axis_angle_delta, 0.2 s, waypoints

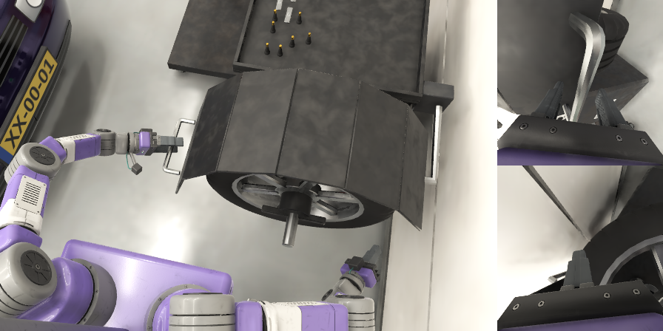R 351 -560 702, 83 -46 -32, 15 73 -67, 0. L 543 107 755, 34 -84 -42, 0 45 -89, 58. Camera 32 -271 1997, 36 10 -93, 21 -98 -2

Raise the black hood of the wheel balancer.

right position: 0.0 0.0 0.0
left position: 0.0 0.0 0.0; gripper: 2.0
